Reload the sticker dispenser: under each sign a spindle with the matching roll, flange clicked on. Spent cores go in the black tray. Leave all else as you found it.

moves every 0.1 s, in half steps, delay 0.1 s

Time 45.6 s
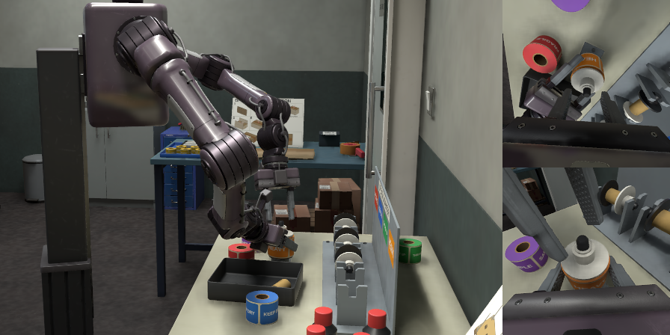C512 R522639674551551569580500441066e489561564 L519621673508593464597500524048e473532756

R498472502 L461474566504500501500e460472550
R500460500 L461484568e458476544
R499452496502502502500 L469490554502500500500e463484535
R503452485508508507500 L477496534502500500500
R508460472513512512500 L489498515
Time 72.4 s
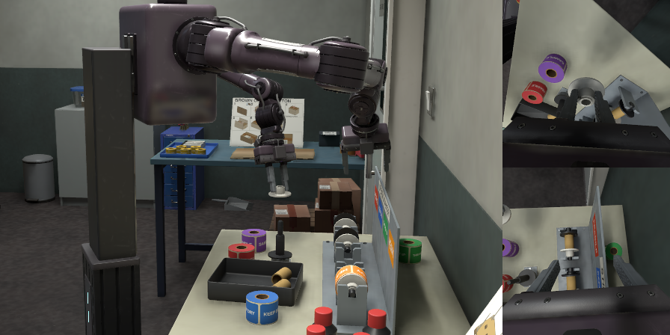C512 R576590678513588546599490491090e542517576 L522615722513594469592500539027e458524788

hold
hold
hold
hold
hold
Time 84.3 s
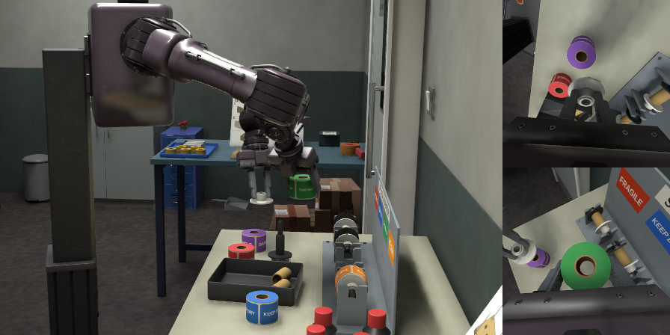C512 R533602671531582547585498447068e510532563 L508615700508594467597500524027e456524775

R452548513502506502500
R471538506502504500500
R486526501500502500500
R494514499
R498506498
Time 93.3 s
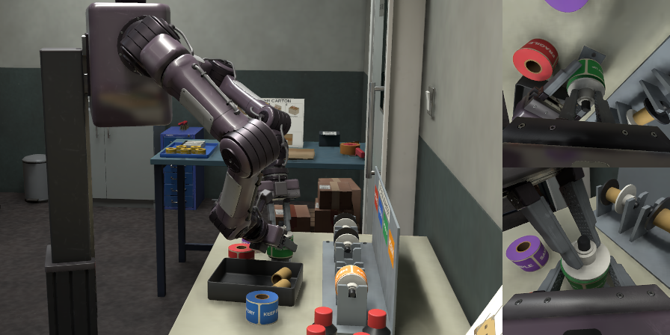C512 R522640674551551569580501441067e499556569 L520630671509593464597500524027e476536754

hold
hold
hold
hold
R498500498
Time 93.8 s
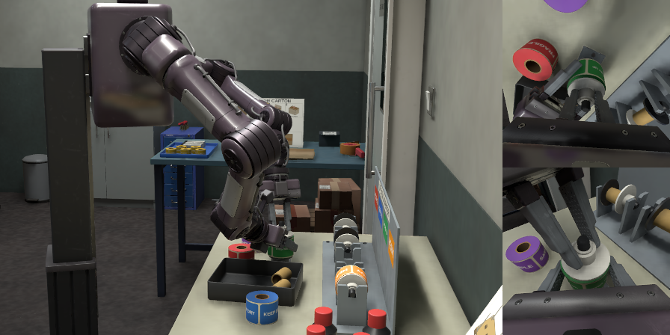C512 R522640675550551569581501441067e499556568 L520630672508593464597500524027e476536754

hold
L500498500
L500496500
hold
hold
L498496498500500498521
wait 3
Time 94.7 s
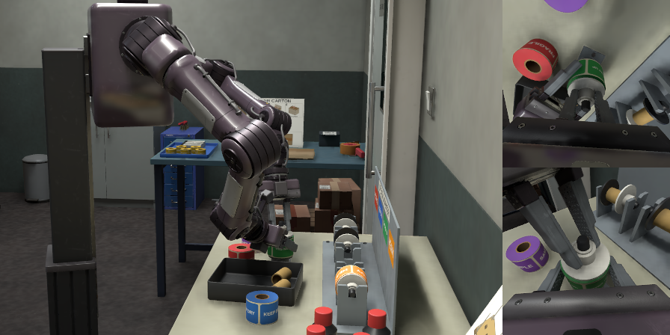C512 R522640675550551570581501441067e499556568 L520630672509593464597500524027e476536754

hold
hold
L498498502
L498490500
L496476501
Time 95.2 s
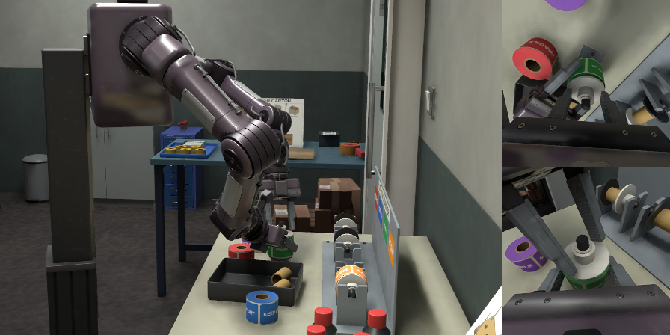C512 R522640675550551569581501441067e499556569 L520629671509593464597500524048e476536755

L495460503
R498498500 L492452512
R498496500 L484450528502500500500
R498488500 L473458547504500501500
R498474500 L465470563e463470547
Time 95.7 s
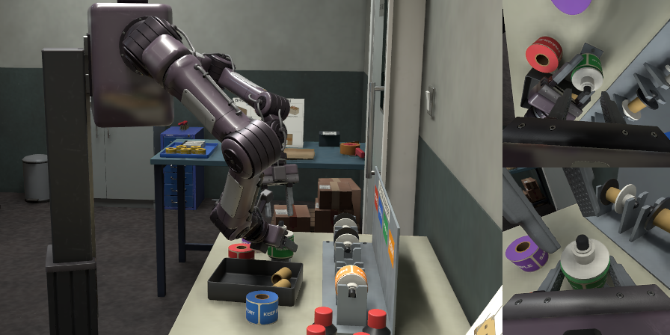C512 R522640674550552569581501441067e499556568 L519619674509593465597499524048e474531759

R498462500 L460482568502500500500
R500454500502502502500 L465490557502500500500
R505452493505506505500 L475496536
R509460486512512510500 L487498517
R516470478517516515500
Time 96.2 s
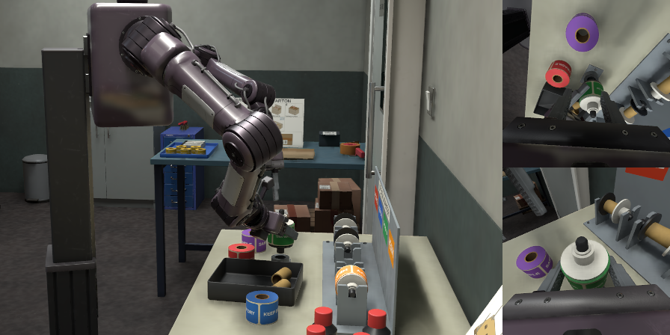C512 R522630674551552569579503439067e500552564 L510614690509594466597499524048e463526771

R520478471518520519500 L498500498
R522480469520522518500
R520484469523524520500
R520484471523524520500
R520484469521524520500
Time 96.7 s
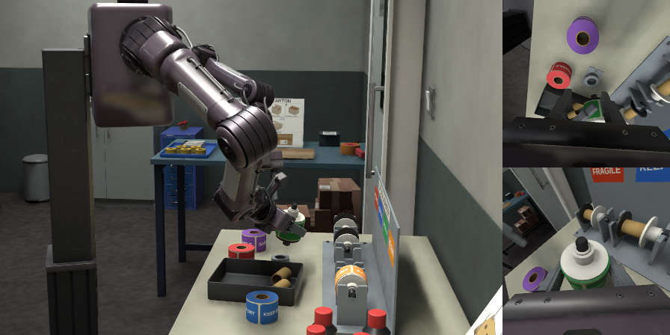C512 R528624666555548568563528428067e496548556 L510614690509594467597499524048e462526771

R522484469521522520500
R522486469521522520500
R522484469521524520500
R520484469521524520500
R522484469523524520500e495484485
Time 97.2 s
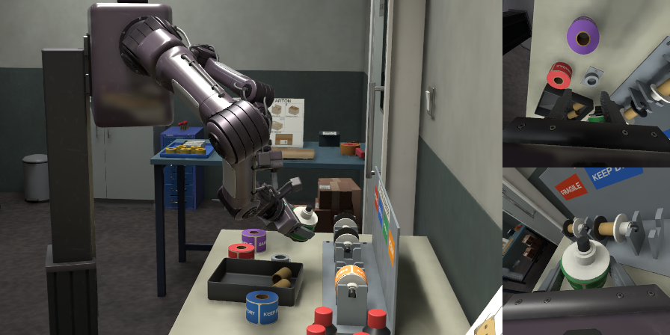C512 R535620658561547564538553425067e493545550 L510614690509594467597499524048e462526771

R520484469523524520500
R520484471521522520500
R522484469521522520500
R522486469521524520500
R520490469521524520500
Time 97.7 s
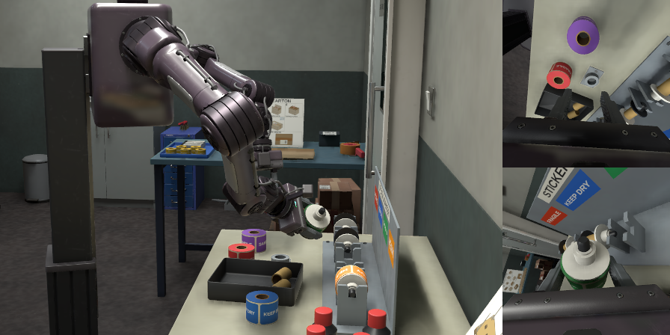C512 R542616649565547560509573432067e490541545 L510614690509594467597499524048e462526771

R518494471521522520500
R519496475523522520500
R521502475521524520500
R521506475521524520500
R519508475521524520500
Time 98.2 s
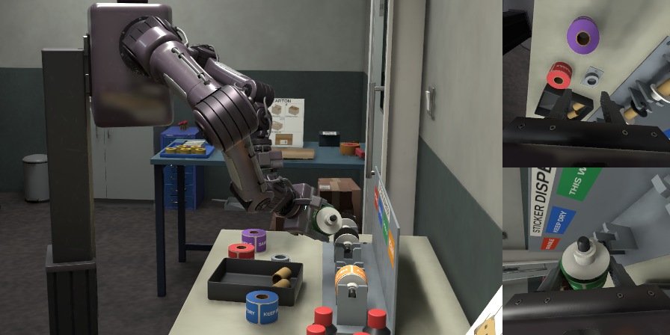C512 R548616642568549554480584450067e488538542 L510614690509594467597499524048e462526771

R520506477521524520500
R520506477521522520500
R519506475521522520500
R517508476521524522500
R520506477523524520500
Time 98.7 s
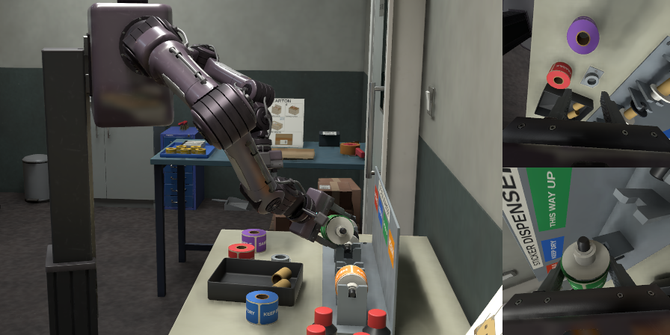C512 R554618635570553549454585475067e487537541 L510614690509594467597499524048e462526771

R518508478521522520500
R516512478518520519500
R514514481517518515500
R510518488513514512500
R503520493508508507500e510508510
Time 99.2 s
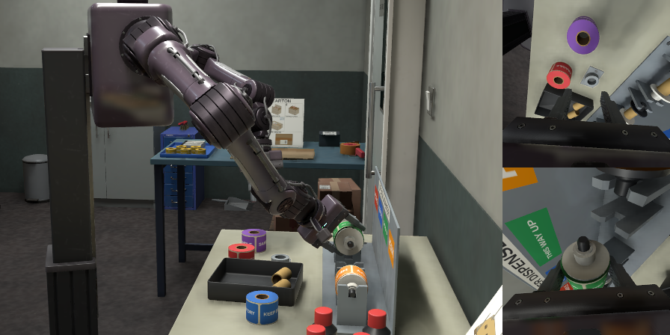C512 R560622629569556545436577502067e486537541 L510614690509594467597499524048e462526771

R500516498503504503500
R500510500
R498504500500500500500
hold
hold
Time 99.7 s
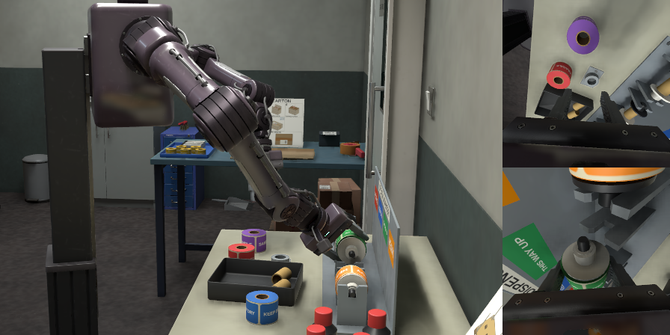C512 R561626628569558544433574507067e487538542 L510614690509594467597499524048e462526771

hold
R496498501
R496500501
R496504501
R494510499
R494514499
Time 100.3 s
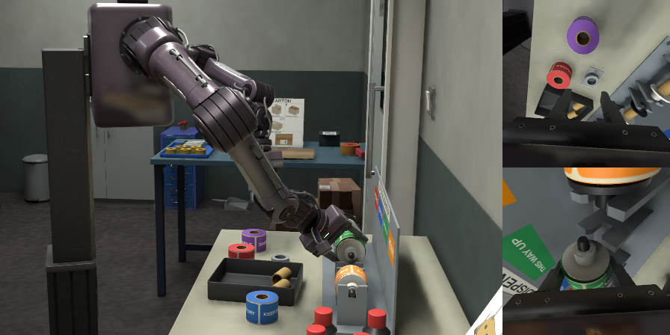C512 R561627628569558544433574507067e487539543 L510614690509594467597499524048e462526771

R496518499
R496520501
R496520501
R496516501
R498512500
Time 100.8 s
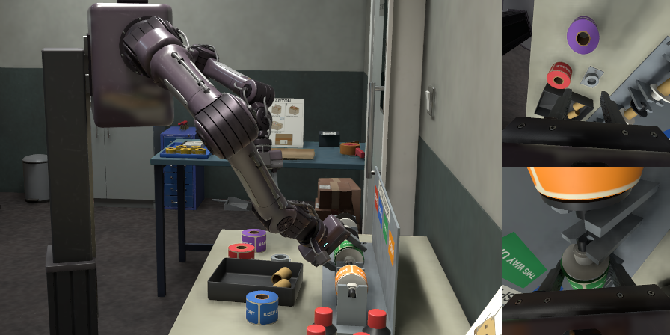C512 R560633627569558544433574507067e488542545 L510614690509594467597499524048e462526771

R498508500
R498506500500500500515
hold
hold
hold
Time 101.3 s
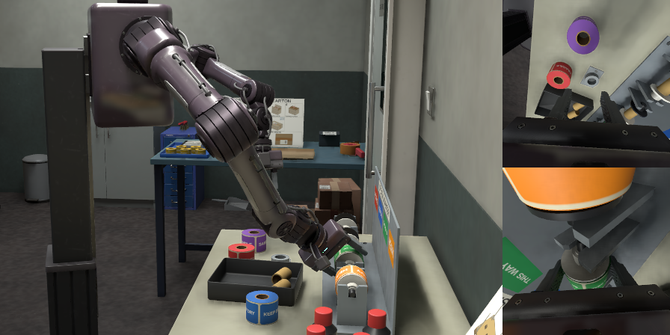C512 R560635628569558544433574507078e488544546 L510614690509594467597499524048e462526771

hold
hold
hold
hold
hold
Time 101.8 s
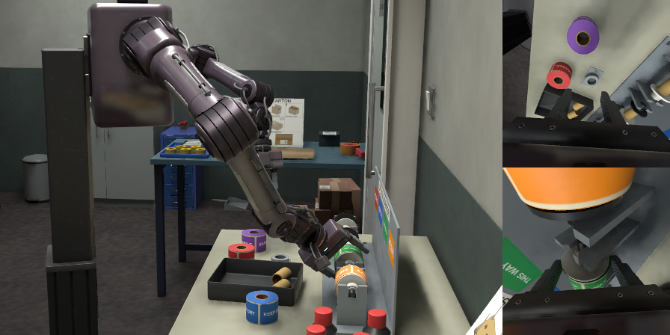C512 R560635627569558544433574507082e488544546 L510614690509594467597499524048e462526771

R491492496
R482486492
R470476484
R460466478
R455460479
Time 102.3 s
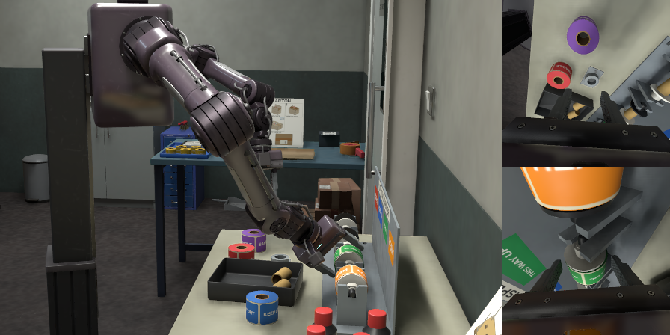C512 R556632625569558544433574507082e486541543 L510614690509594467597499524048e462526771

R453462492500502498470
R465470520498502498500
R482480549498502500500
R499488578498504500500e530536534
R509496596496504501500e542548550
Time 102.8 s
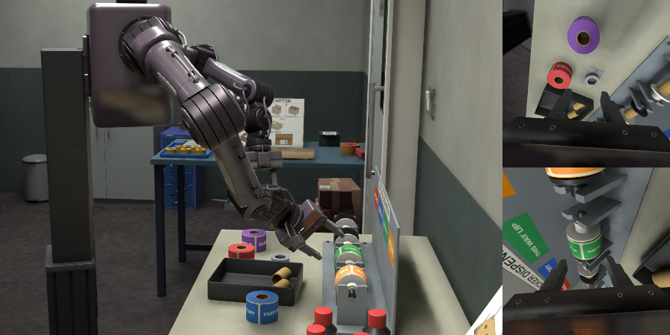C512 R547624629570558542433574508057e483537539 L510614690509594467597499524048e462526771

R512500602496504501500
R513504596496504499500
R511504579
R513506561498502500500
R512506536
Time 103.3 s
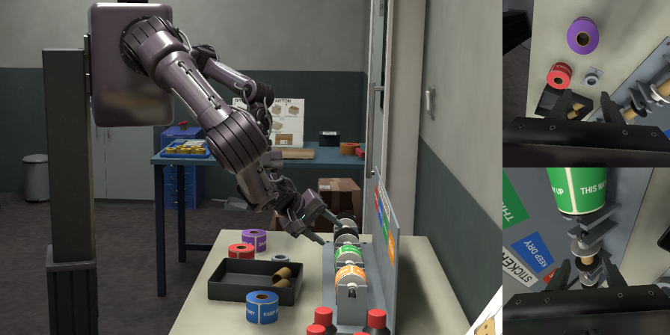C512 R551625654571559538434575507052e492551555 L510614690509594467597499524048e462526771

R508504517
R503502503
hold
hold
hold
R502504502
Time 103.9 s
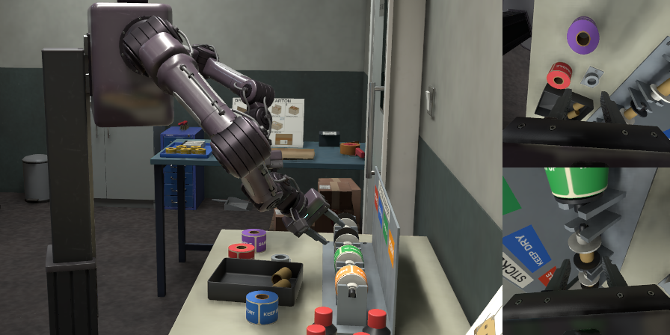C512 R553626658571560538433574507052e494554559 L510614690509594467597499524048e462526771

R510510506
R519516510
R526522515
R530526518
R532528518e516512535
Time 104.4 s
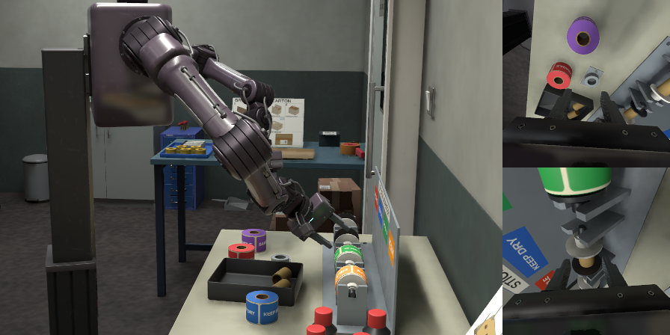C512 R557630660571560538433574507052e495556563 L510614690509594467597499524048e462526771

R528524516
R521518512500500500473
R511510506
R505504503
hold
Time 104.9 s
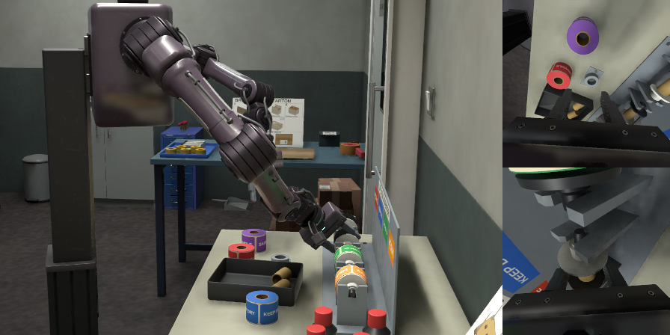C512 R564636664571560538433574507050e498559570 L510614690509594467597499524048e462526771

hold
hold
hold
R500498498500500500492
hold
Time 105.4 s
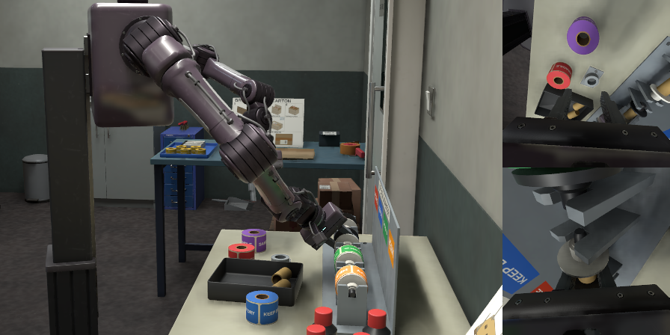C512 R565636665571560538433574507031e498559571 L510614690509594467597499524048e462526771

R498498498
hold
hold
hold
R498492500
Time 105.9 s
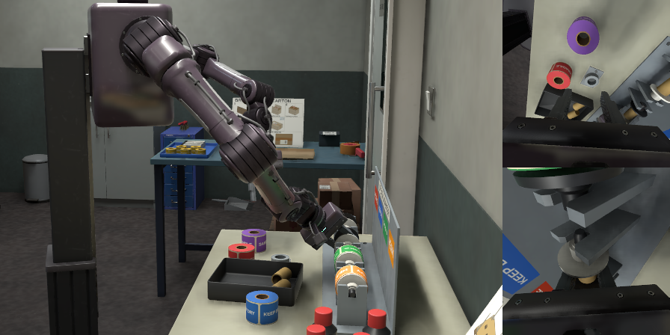C512 R565636664571560538433574507031e498559570 L510614690509594467597499524048e462526771

R498484498
R498472498
R498460500
R496450501500498498500
R493450497497496495500
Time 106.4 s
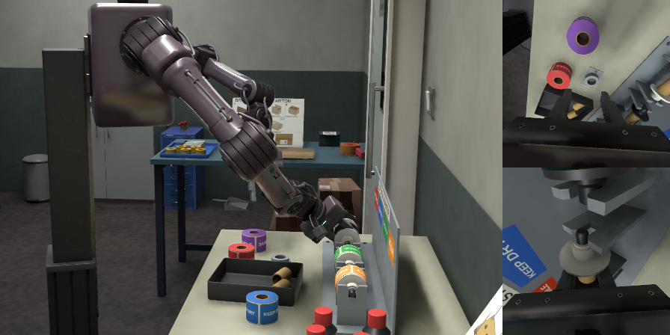C512 R565631664571560538433574507031e498557568 L510614690509594467597499524048e462526771

R489458496492490491500
R487468495487486488500
R482478494484482483500
R478486494481480480500
R478488493479478478500
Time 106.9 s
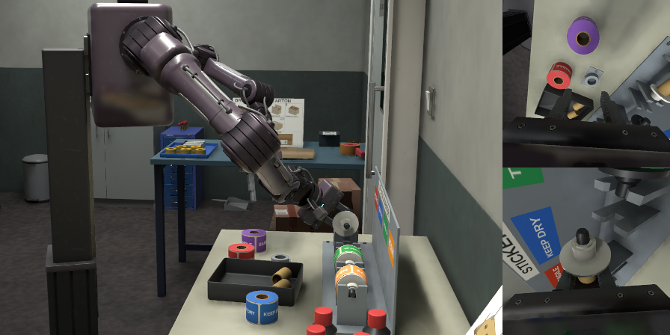C512 R562621663572557540441580493031e499552563 L510614690509594467597499524048e462526771

R476488493479476480500e509482492
R474490493479476480500e509482492
R476488491479478478500
R476488493479478478500
R476490493479476478500
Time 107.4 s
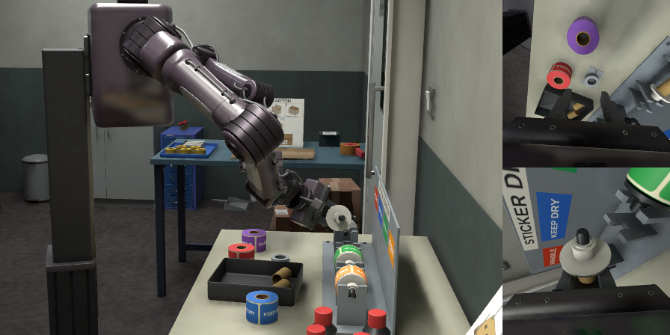C512 R556618661574550545462586466031e500548560 L510614690509594467597499524048e462526771

R474490493479476478500
R474490493479478480500
R474492495477478480500
R475496499477476478500
R475500506479476478500
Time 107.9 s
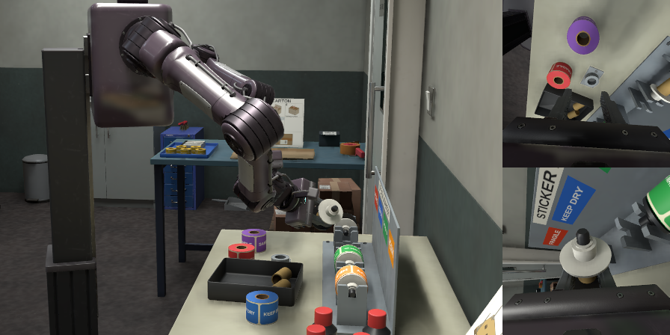C512 R549616659572546552490581442031e500545557 L510614690509594467597499524048e462526771

R472506512479476480500
R471510517479476480500
R471512517479478478500
R471514517479478478500e513506522
R469516519479476480500
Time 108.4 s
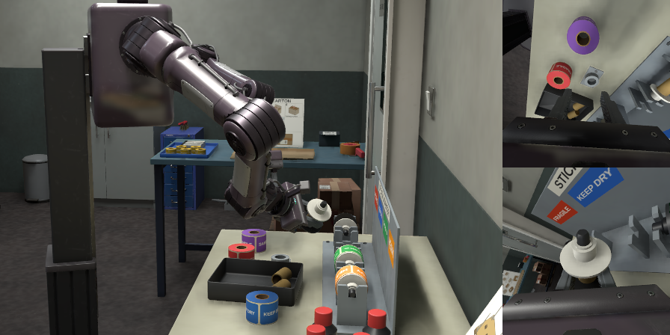C512 R542618663569542559520567428031e500546559 L510614690509594467597499524048e462526771

R471514519479476480500
R471514519479478478500
R471514517479478478500
R469514517479476480500
R471514517479476480500
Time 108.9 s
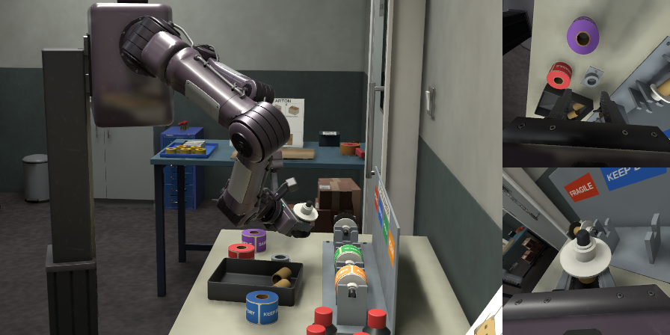C512 R535623668564541565548544425031e503547564 L510614690509594467597499524048e462526771

R471514517479476480500e498510509
R471514517479478478500e495512507
R469516517479478478500e501510514
R471518517479478480500e501510512
R474520514480480484500e495512507
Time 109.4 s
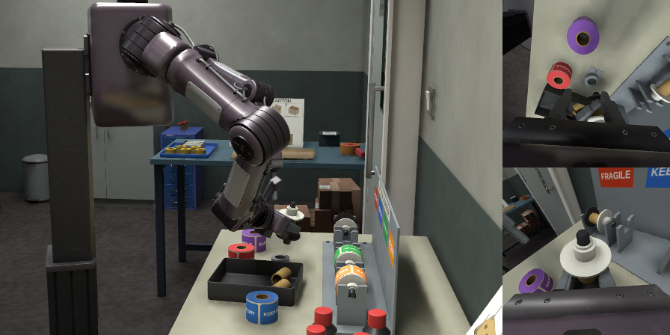C512 R527627672557543570571517432031e503550567 L510614690509594467597499524048e462526771

R480520511485484487500e495512507
R483522508490488490500
R489518504
R496512501500498498500
R498506498
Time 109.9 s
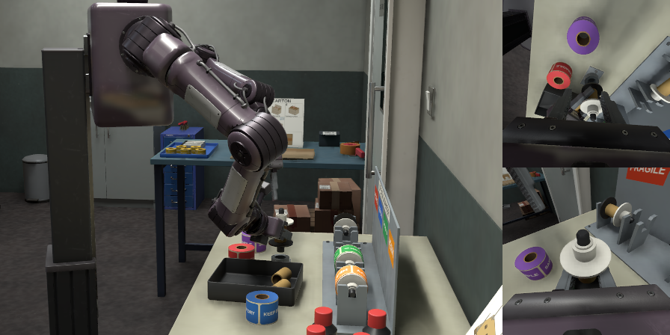C512 R522633675553545572581500441031e502553569 L510614690509594467597499524048e462526771

R498502498
hold
hold
R498502500 L504500489
R498506500498500500500 L511502475
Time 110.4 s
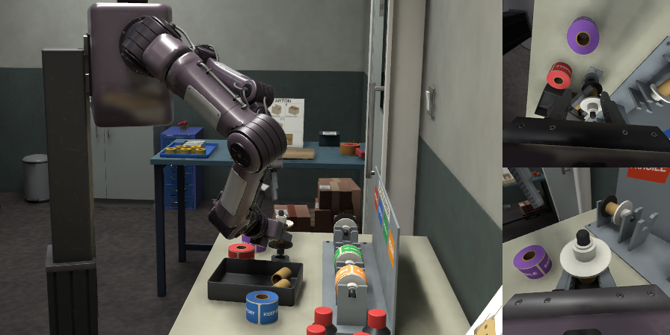C512 R522634675552545572581500441031e502554570 L510614690509594467597499524048e462526771

R498512500 L523506456
R498518500 L532510438502500502500
R498524500 L533518434
R500524500 L530526440e547516445
R498518500 L520536461
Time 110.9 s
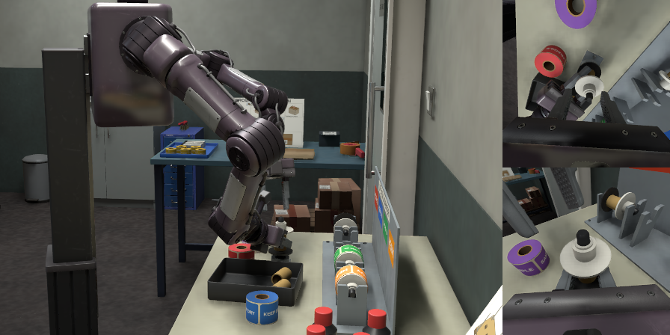C512 R522639676552546572581500441031e501556572 L518618676508594468597500524048e473530761

R496512499 L508542482
L501542494
L498534500498498500460
L496522501498500500460
L498512500500500500460
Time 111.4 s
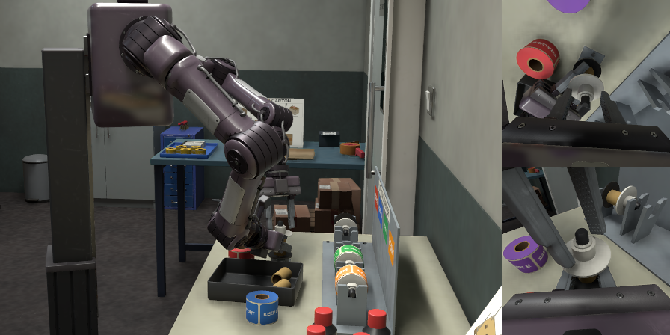C512 R522641676552546572581500441031e500558573 L520629672508594467597501524048e477535753

hold
L498500500500500498460
L496500501500500498472
hold
hold
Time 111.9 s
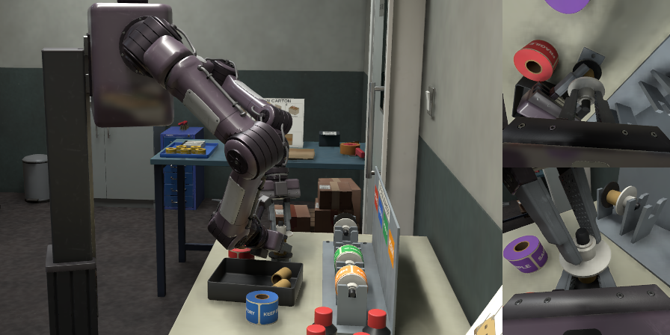C512 R522641676552546572581500441031e500558573 L520630672508594467597500524027e477536753

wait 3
R498500500 L498498500
R498502500
L498492500
R498502500 L498486500
L500478498500500500500
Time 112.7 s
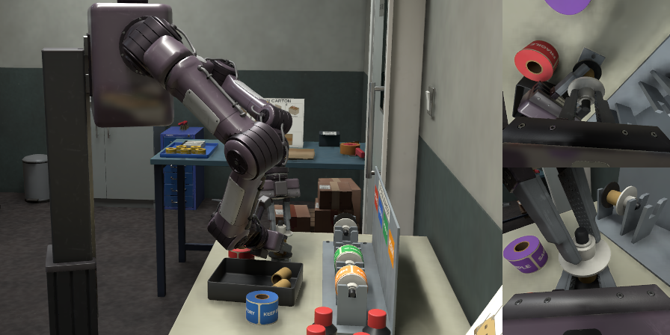C512 R522641676552545572581500441031e500558573 L520629672508594467597500524027e477536754

R498506498498500500500 L498468498
L500456498
L497454505
L493458504
L486460509e497476515
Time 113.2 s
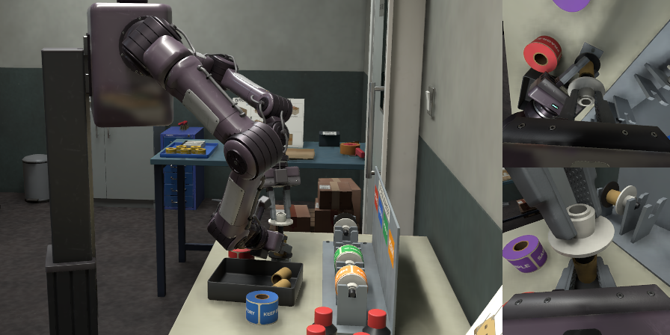C512 R522642675553545572581500441031e500558573 L520620672508594467597500524027e477533755

R498500500 L470466523
R496500501500500500507 L452478535
R496498501 L436490547
L426498553
L427500551
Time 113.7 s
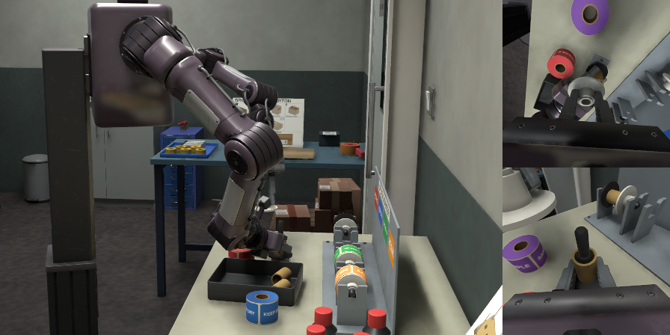C512 R522642676553546572581500441031e500558573 L508614681508594467597500524027e470528765

R498498500 L439500542
L457502530
L475502516
L489500506
hold
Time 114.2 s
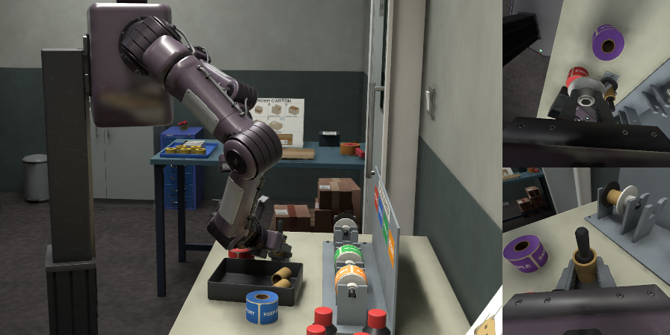C512 R522642676553546572581500441031e500558573 L496615689508594467597500524027e456527774

hold
hold
R498490500
R498480498
R500462498
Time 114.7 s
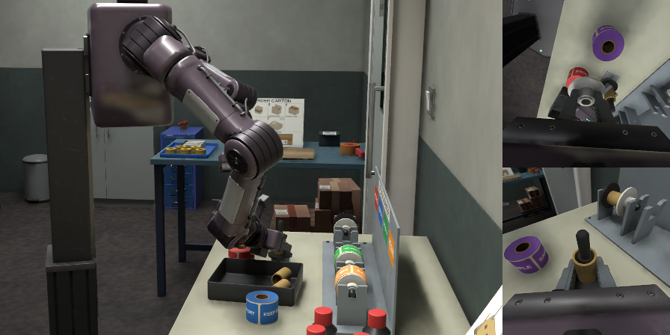C512 R522640676553546572581500441031e500558573 L496615689508594467597500524027e456527775

R498446498
R498432500e516464478
R498424500e517458476
R495426497498500500500
R494434491495500503500
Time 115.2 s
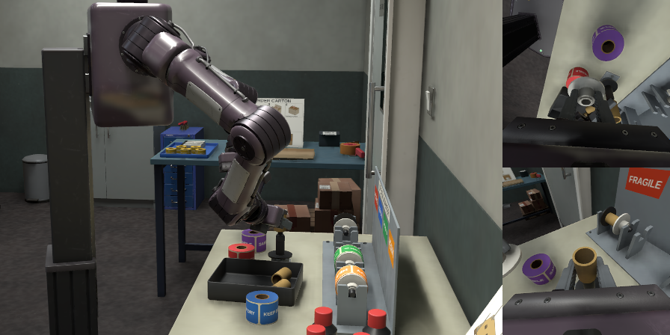C512 R522624676552546572581500441031e503550567 L496615689508594467597500524027e456527775

R488454480489498506500
R479476468484498510500
R472498455479498515500
R466514446473498518500
R463522443472498520500
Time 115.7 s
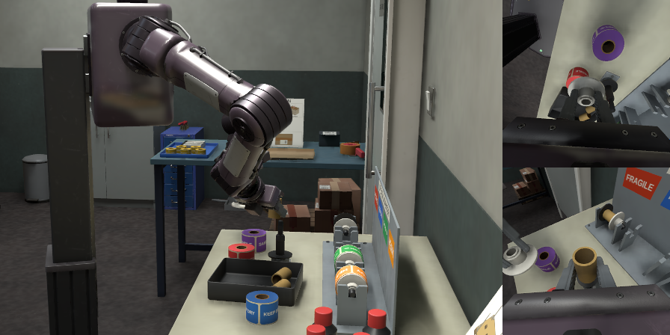C512 R517616667546561564582499442031e503539557 L496615689508594467597500524027e456527775

R463524443470496521500
R463524441470496521500
R463524441470498521500
R463524441470498521500
R462524439468496521500e514484507
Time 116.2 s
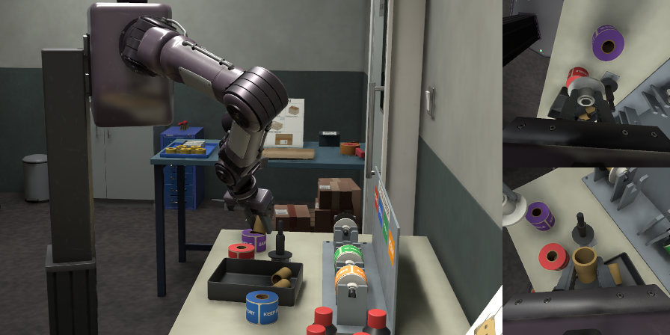C512 R507623651531584544583498445031e501531550 L496615689508594467597500524027e456527775

R462524437468496521500e517488515
R462522439470498521500e519494520
R462520439470498521500
R462520439467498519500
R465522440469498519500
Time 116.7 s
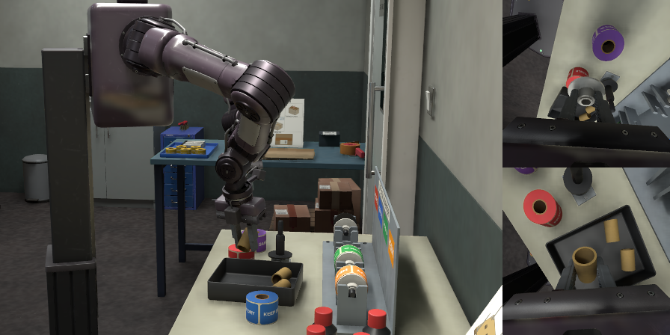C512 R498629633513597518585499448031e504528552 L496615689508594467597500524027e456527775

R466524446471498519500
R470530455477498515500
R479538468482498512500
R486546481
R492552491497500503500
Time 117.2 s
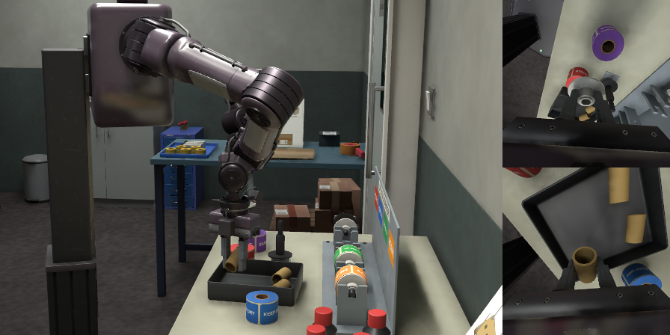C512 R491638621499600497586499450031e508531559 L496615689508594467597500524027e456527775

R497550497
R498542500
R498528500
R498516500500498500513
R498508500
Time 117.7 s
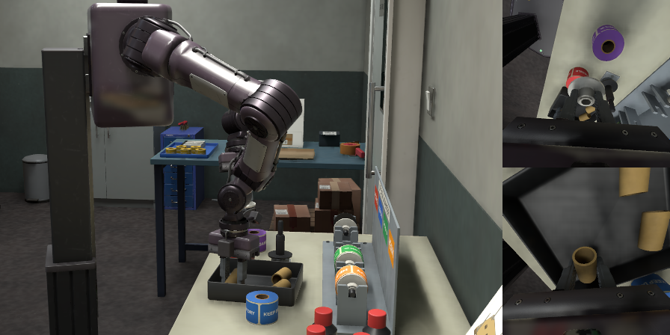C512 R490649621498600496586499450031e508537562 L496615689508594467597500524027e456527775

hold
hold
hold
hold
hold
